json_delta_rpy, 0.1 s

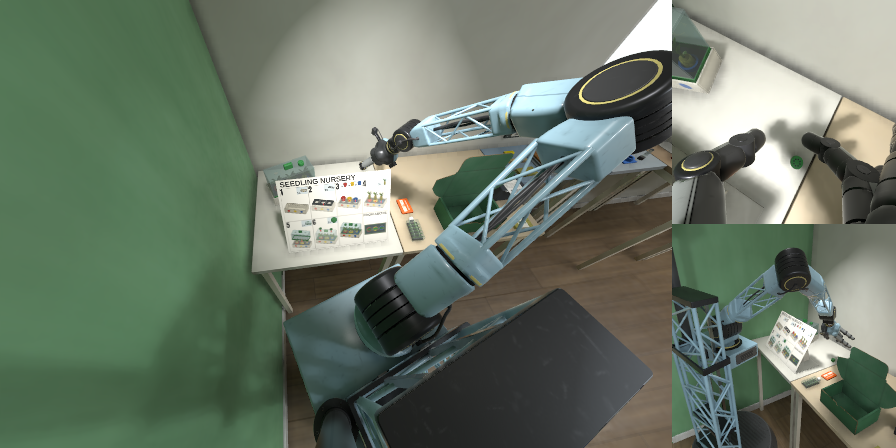R 651 -329 156, 57 9 -82, 15 -99 0, 44, tips 0 -35 176, 30 125 157, 0 32 178, -30 122 159. Base. Camera 4 170 843, 51 -26 -82, -46 -89 0

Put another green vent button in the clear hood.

{"arm": {"position": {"x": -6.6, "y": -9.8, "z": -17.6}, "rotation": {"roll": -0.6, "pitch": -0.2, "yaw": -0.9}}}
